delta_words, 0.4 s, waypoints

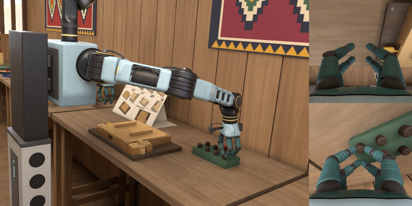R 331 458 1210, 10 99 3, -24 0 97, 15, tips 18 -16 131, 19 15 131, -19 7 129, -19 -6 128. L -240 379 1690, 0 100 0, 59 0 -80, 25, tips 18 20 131, 19 -21 131, -19 -21 131, -19 21 131. Base. Camera 1313, 1 22 98, 100 -6 0

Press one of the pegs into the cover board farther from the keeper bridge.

R up 40 away 10 tipaway 0 close 15t500528484i500458470m500467474r500532474 L left 1 away 1 tipleft 1 close 1t500500500i500500500m500500500r500500500 B499500500
